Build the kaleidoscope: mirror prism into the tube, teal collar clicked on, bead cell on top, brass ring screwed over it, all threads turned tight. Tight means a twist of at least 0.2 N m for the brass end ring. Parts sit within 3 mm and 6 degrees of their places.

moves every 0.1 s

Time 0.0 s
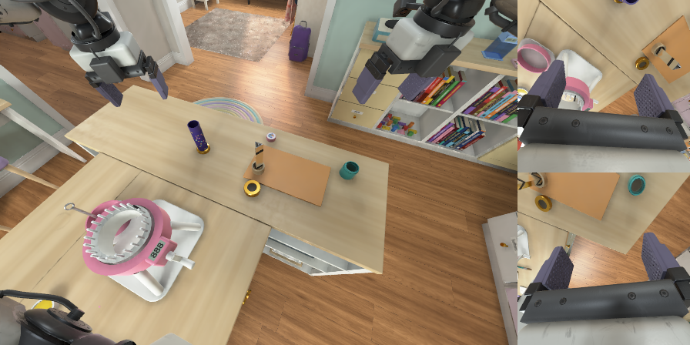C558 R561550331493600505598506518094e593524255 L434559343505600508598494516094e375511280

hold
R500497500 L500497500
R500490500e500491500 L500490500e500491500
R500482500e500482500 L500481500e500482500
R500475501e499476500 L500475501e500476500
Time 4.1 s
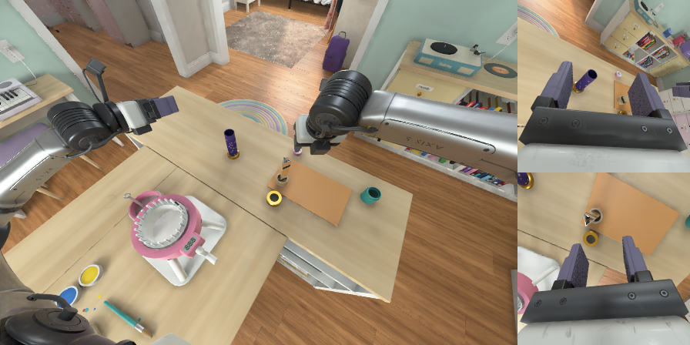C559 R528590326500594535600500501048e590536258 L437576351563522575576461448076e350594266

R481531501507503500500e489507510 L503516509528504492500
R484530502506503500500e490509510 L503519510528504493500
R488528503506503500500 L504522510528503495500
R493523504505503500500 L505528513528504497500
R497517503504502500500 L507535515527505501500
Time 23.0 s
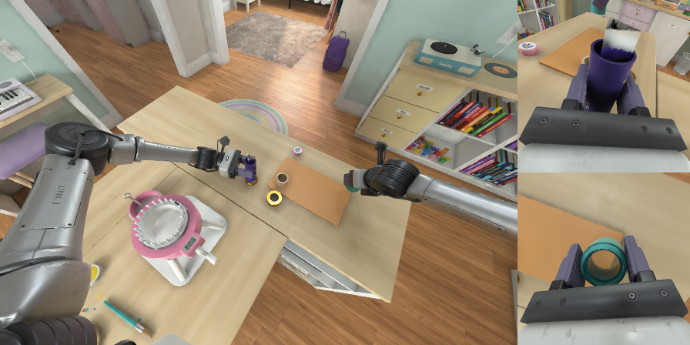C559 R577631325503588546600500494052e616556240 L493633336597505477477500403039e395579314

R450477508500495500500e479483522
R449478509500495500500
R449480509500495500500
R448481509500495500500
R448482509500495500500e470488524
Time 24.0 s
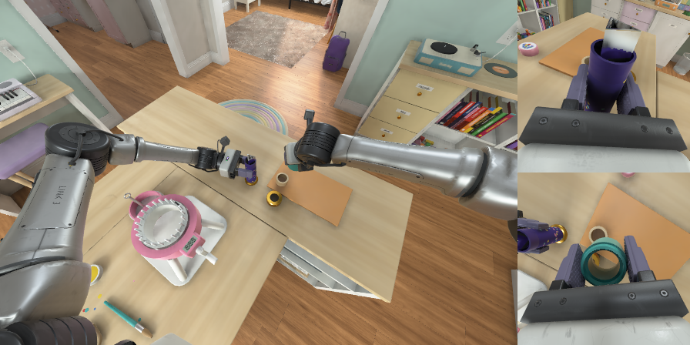C559 R524612334495589546599500511052e587546263 L493633336597505477477500403039e395579314

R447488510500495500500e460495519
R446490509500495500500e458498518
R446493509500495500500
R449497509501496500500
R460504507
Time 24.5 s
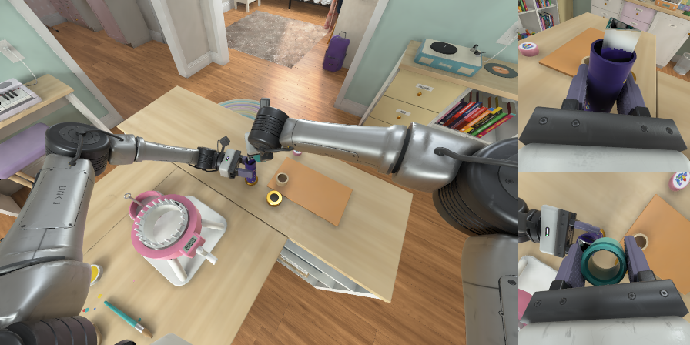C559 R496607339492589545598499519052e565545272 L493633336597505477477500403039e395579314

R473511504
R487509502
hold
hold
hold
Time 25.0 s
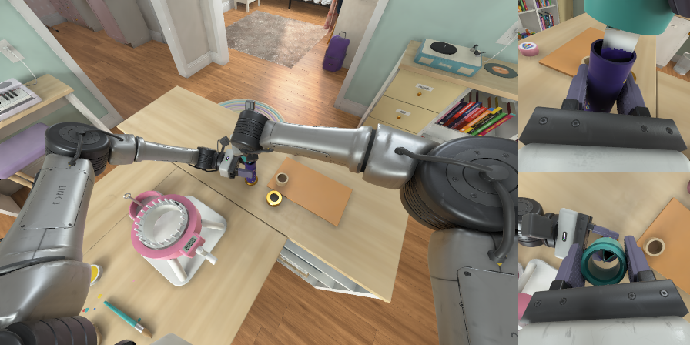C559 R489610340491588546598499519052e558548275 L493633336597505477477500403039e395579314

R501507500
R502513500
R501515500
R500512500
R500510500
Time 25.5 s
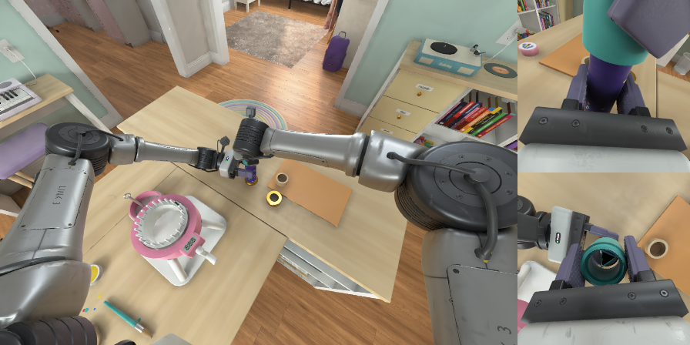C559 R489616340491588546598499519052e559551275 L493633336597505477477500403039e395579314

R500508500
R500505499
hold
hold
hold
R500504500
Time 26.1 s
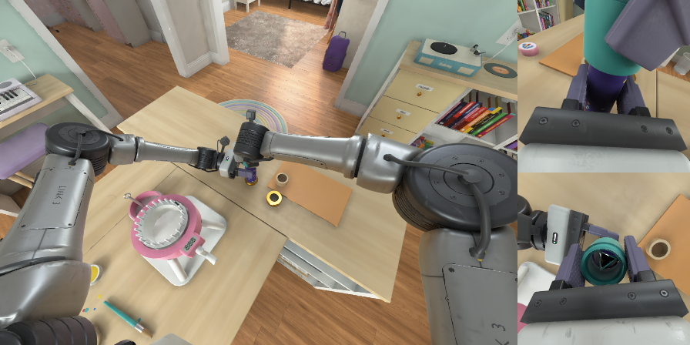C559 R489618340491588546598499519052e558552275 L493633336597505477477500403039e395579314

R500509500
R500513500
R500513500
R500513500
R501515499
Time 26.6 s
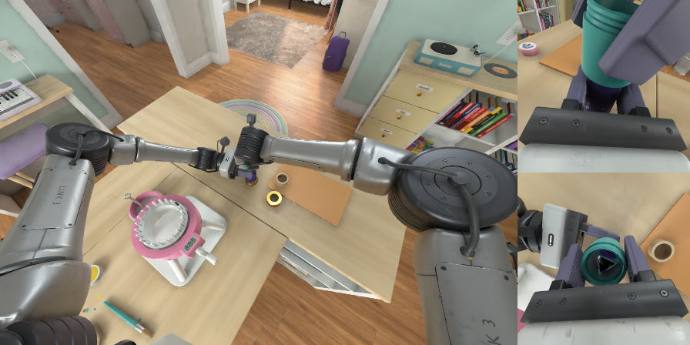C559 R489621340491588546598500519052e558555276 L493634336597505477477500403039e395579313

R501516499
hold
hold
R501509499
R501502499e498498500
R501499499e498497500
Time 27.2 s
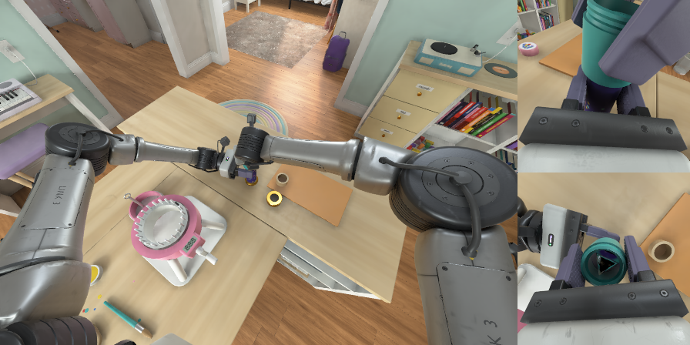C559 R489621340491588546598500519052e558554276 L493633336597505477477500403039e395579313

R501498499e499498500
R501497500e499498500
Re499497500
hold
R500498500
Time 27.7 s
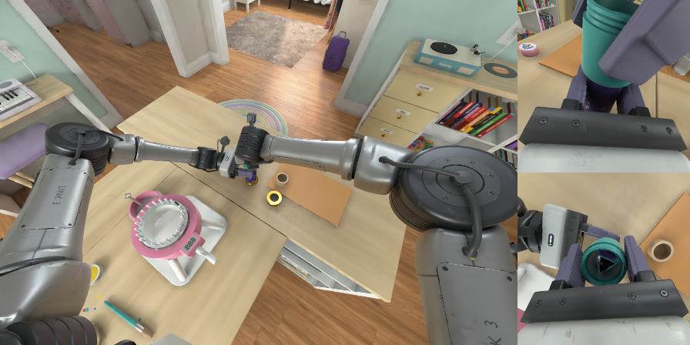C559 R489621340491588546598500519052e558554276 L493633336597505477477500403039e395579314

R500500500500500500500
hold
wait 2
R500499500500500500514
hold
hold
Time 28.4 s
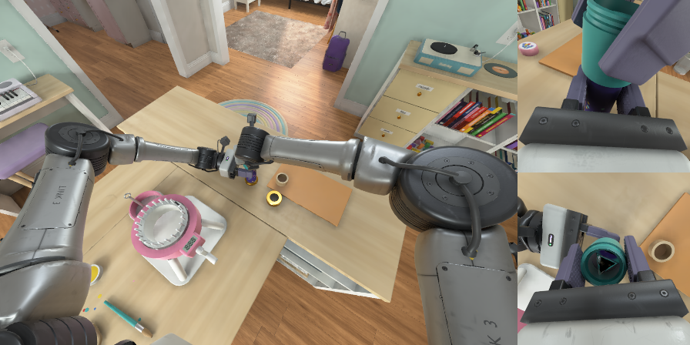C559 R489621340491588546598500519056e558554276 L493633336597505477477500403039e395579314

hold
hold
hold
R500499500
R501487498
R502471495499500499500 L500501500500500500527
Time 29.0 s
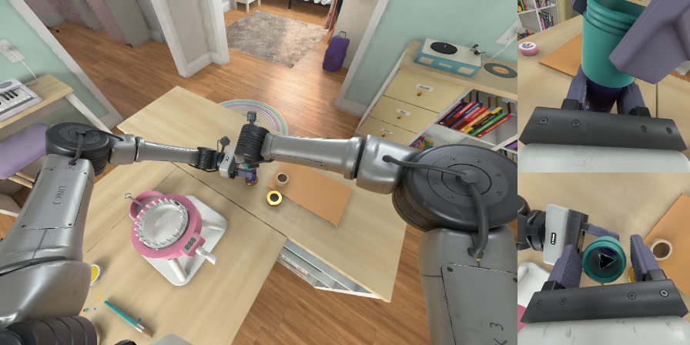C559 R490617339491588546598500519066e559553276 L493633336597505477477500403039e395579314

R505457494
R509451494500499500490
R517451498
R525457503
R534473511
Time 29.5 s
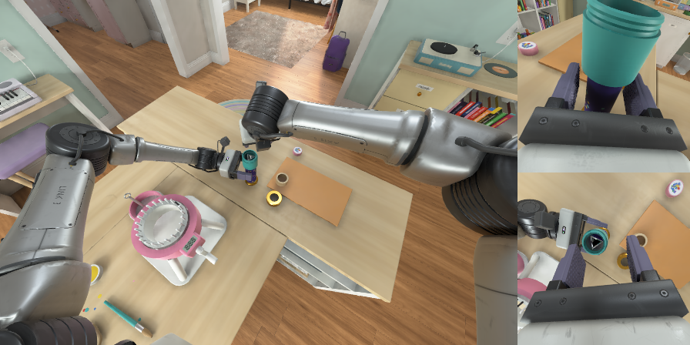C559 R498594338491588546598500520056e566540271 L493634336597505477477500403065e395579314

R541492518
R543511523
R542522524e518518498
R539531524e514522500 L500498500
R537535524e511526502 L500496500
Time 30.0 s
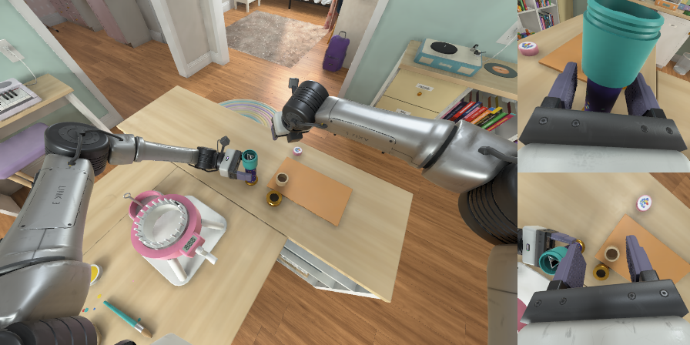C559 R519602350490589546598500520056e576546269 L493633336597505477477500403066e395579314

R534538523e508528503 L500492500
R532540523501500500500 L500490500
R530542522 L500489500
R527543522 L500490499500500500474
R524544521 L499493500
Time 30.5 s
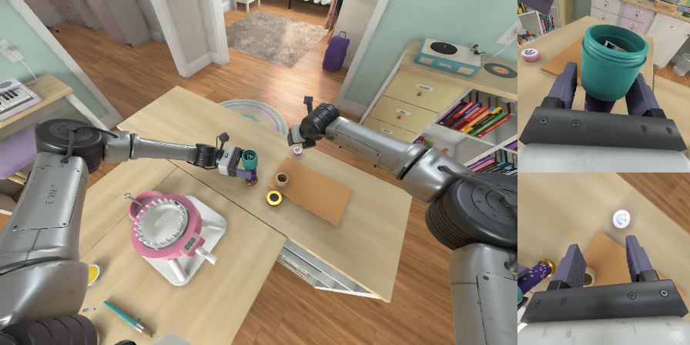C559 R534624362490588546598500520056e578563271 L493628336597505477477500403066e393576313

R522545520 L499496500
R516540516
R509532512
R504519507
R501508503 L500500500
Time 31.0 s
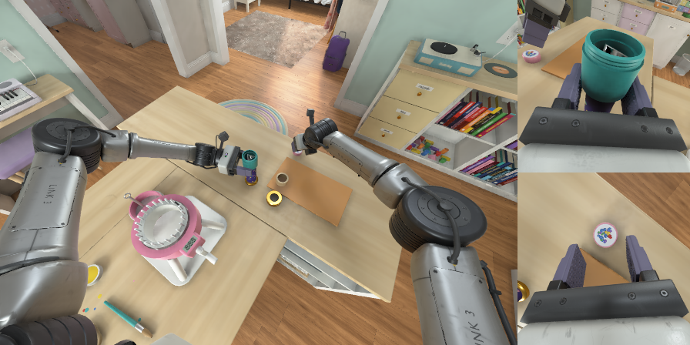C559 R541640368490588546598500520056e573577273 L493628336597505477477500403051e393576313

R500501501
hold
hold
R499506504
R498513509
R497519513500500501500 L500500500
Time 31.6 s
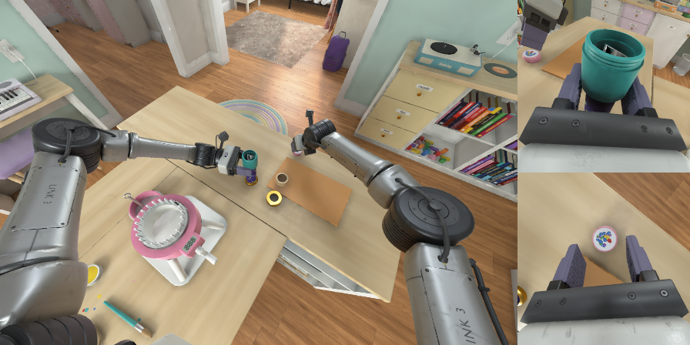C559 R540642370491588546598500520056e569580274 L493628336597505477477500403051e393575313

R497519514501500501500
R498518512
R498514508
R499509504
R500503502
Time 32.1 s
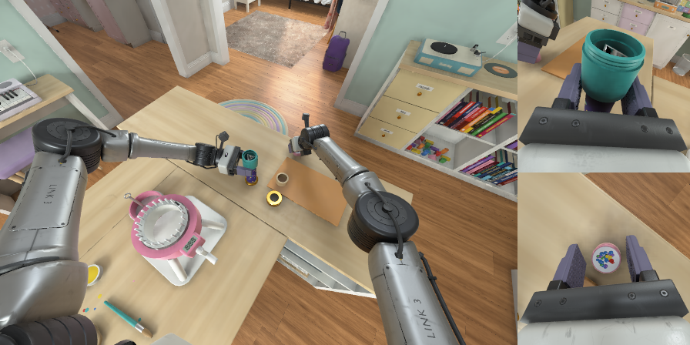C559 R539650375490588547598501520056e557588275 L493628336597505477477500403051e393576313

hold
R500500500500500500479
hold
hold
R500500501
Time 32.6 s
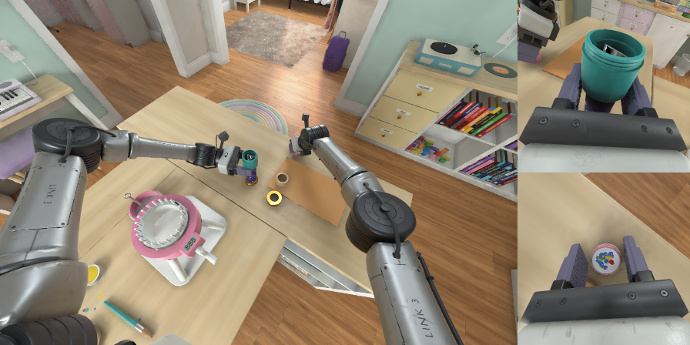C559 R539651375490588547598501520045e556589275 L493628336597505477477500403051e393575313

hold
hold
hold
hold
R496484497500498500500
R491468494500495500500
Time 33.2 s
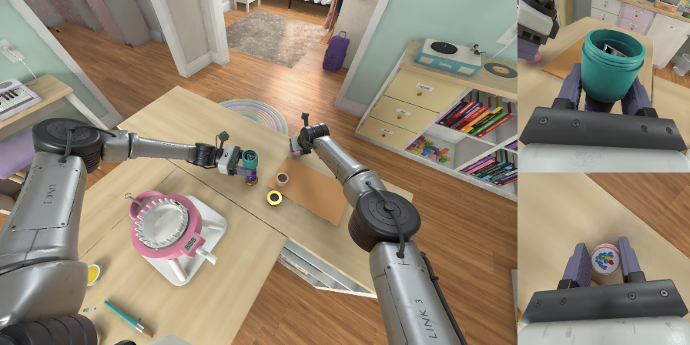C559 R538647374489588547598500522038e558587275 L493628336597505477477500403051e393575313

R483456488500490500500
R474455482499485500500
R467456477500483500500
R464458475500482500500
R462460474500482500500
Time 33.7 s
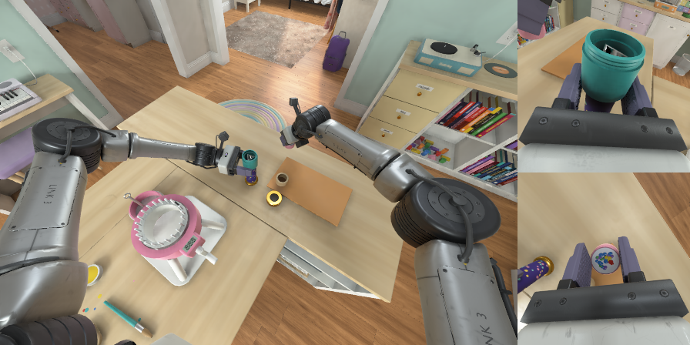C559 R523625364478588543588500547038e571572274 L493628336597505477477500403051e393575313

R460461473499482500500
R459464472499483500500
R458466472499482500500e498478499
R457469471500482500500
R456472470500483500500
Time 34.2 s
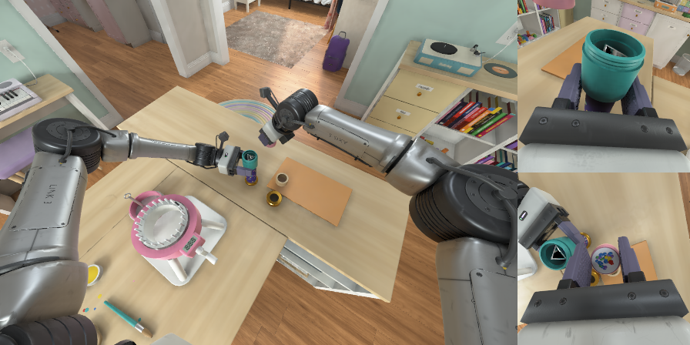C559 R502607350466588534570499571038e572560273 L493628336597505477477500403051e393576313

R457480469500484500500
R459488471499485500500
R469504479499489500500
R481514487500494500500
R493513494
